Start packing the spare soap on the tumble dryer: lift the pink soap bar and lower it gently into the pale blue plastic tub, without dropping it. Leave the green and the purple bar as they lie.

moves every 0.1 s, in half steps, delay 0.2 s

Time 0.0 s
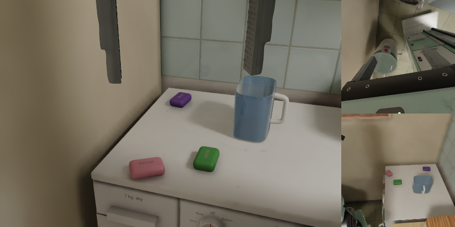C526 R504526323500600500599500516110e580430328

hold
R500502504
R498504516
R494512537
R488520559
R485530580
R482540594500498500500
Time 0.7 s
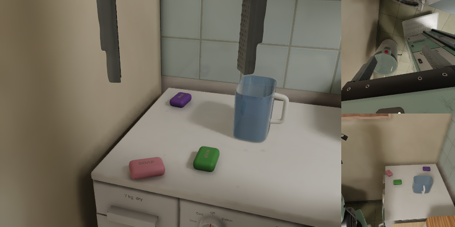C526 R502529332500600500599500516110e578431331

R481546601
R480550599500498500500
R482554598
R483556596501498502500
R483560596
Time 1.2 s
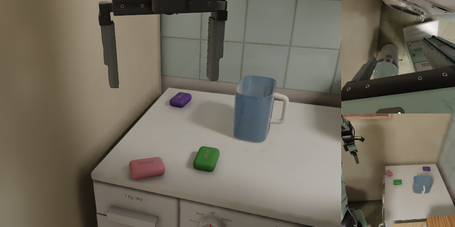C526 R497540356500600499598500518110e570439343

R481562592500498500500
R483566589502498499500
R484570587503496501500
R483572585
R484574582500498500500
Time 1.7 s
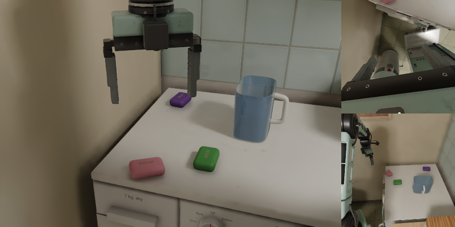C526 R493560383500600500598500521110e560452356

R485578580
R486582577501498502500
R488584572501498502500
R489588567
R488588561
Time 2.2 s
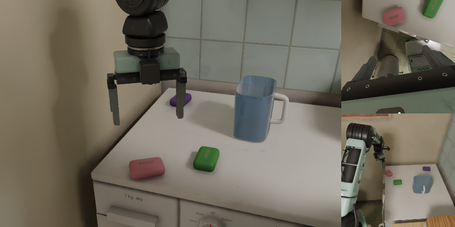C526 R489579401500600500598500522110e552472371

R490588554
R491578542
R493566531
R496548521
R498530512
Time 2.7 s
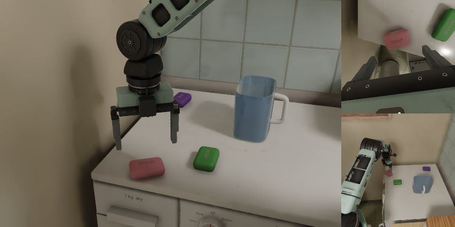C526 R487602415500600500598500522110e547494379

R500514504
hold
hold
hold
hold
hold
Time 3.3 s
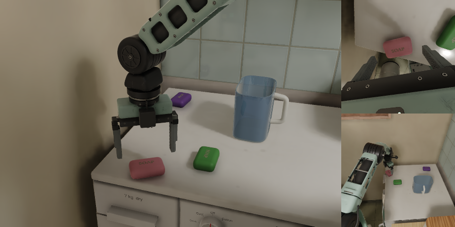C526 R486605417500600500598500522110e547499380

R500496496
hold
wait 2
R499506498
R499516498
R501532497
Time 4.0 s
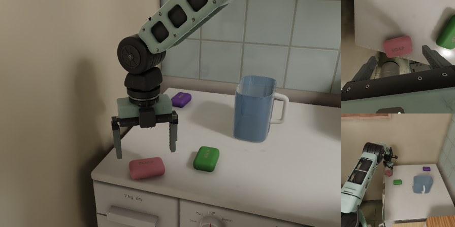C526 R486605416500600500598500522110e547499380

R501542497
R499542498
R499534498
R501524497
R501514497
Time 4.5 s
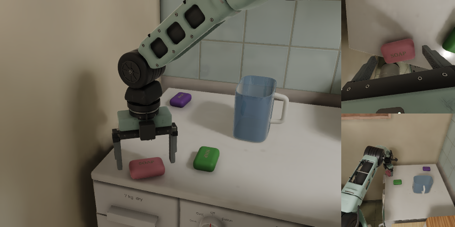C526 R486614416500600500598500522110e546507380

R501506497
hold
hold
R500498500500500500460
R500498500500500500460
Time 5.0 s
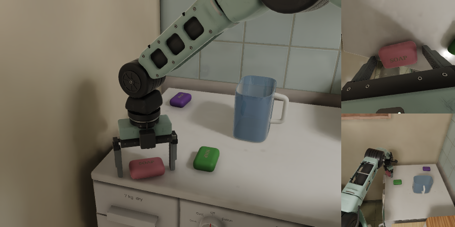C526 R486618416500600500598500522110e546509380

R501498497500500500460
R501496497
R501496497500500500460
R502498499500500500490
R500498500500500500490
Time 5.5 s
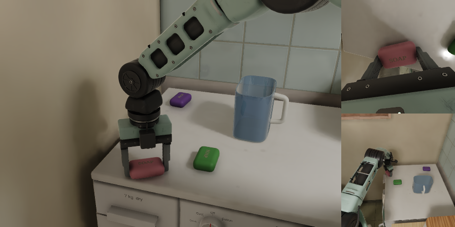C526 R486617416500600500598500522079e546509380

R500498500500500500490
hold
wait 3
R501486497
R504472498
R508450503
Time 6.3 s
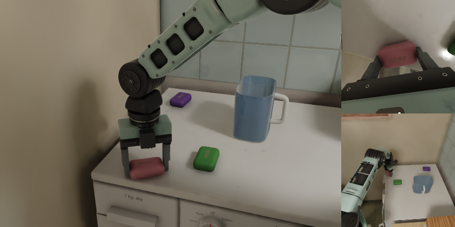C526 R486616416500600500598500522079e546509380

R516430508500496500500
R529412518500490500500
R544406527500482500500
R556410537500474500500
R565418543500468500500
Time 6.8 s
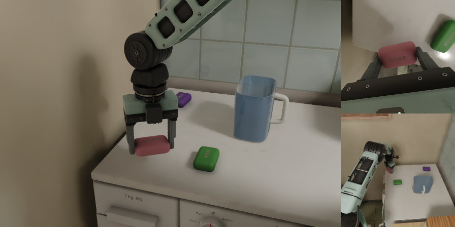C526 R493597421499600500595501531079e551491382

R572428548500464500500
R578438552499462498500
R580446554499462498500
R584454556500462500500
R586462558500462500500
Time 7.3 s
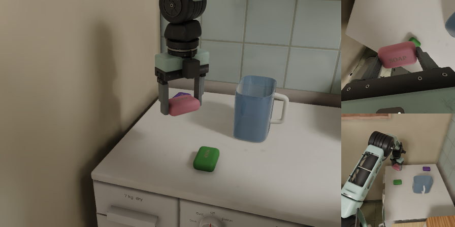C526 R511581433500600500582500558079e567475390

R589470559500462500500e572480538
R588476561500462500500e571486536
R590482562500462500500e568492535
R590490560502464499500e565498532
R592496562502466499500
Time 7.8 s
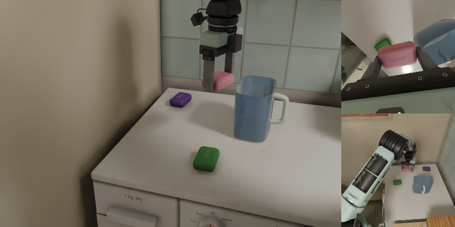C526 R534574449500600499557501582079e585470399

R586502558500472500500
R578504554500480500500
R568506544500488500500
R553506534
R535506522
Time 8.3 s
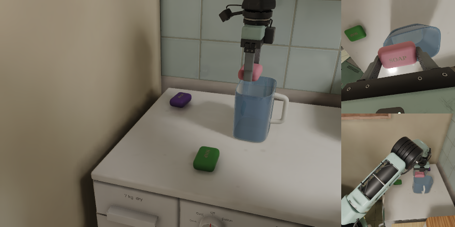C526 R556575464500600500537500593079e600472406

R521502513502500499500
R509500507
R503498501
hold
hold
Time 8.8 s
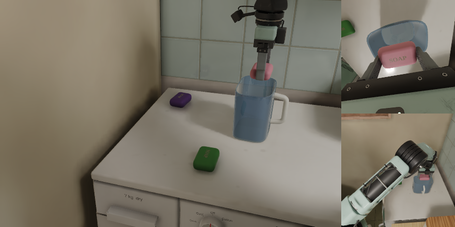C526 R561577468500600500537500593079e602474407

R497508499
R497520499
R497542499
R498558501500498500500
R497572499
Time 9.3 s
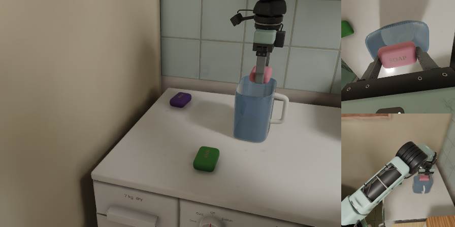C526 R561583468500600500537500593079e602476408

R497576499
R499574498
R501570497
R499564498
R499558498
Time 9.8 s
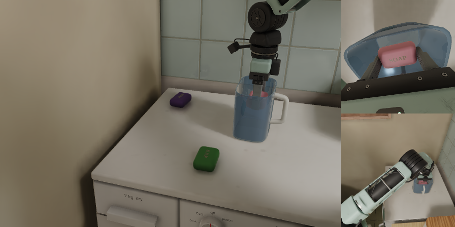C526 R560601468500600500536500593079e599490413

R499548498
R501540497
R499532498
R499526498
R499516498
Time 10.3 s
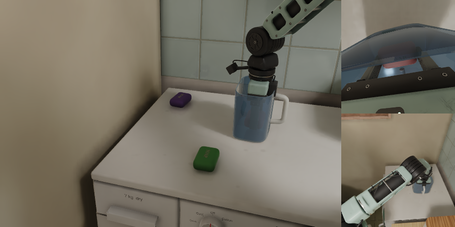C526 R560614468500600500536500593079e597499415

R501508497
R500500500
hold
hold
hold
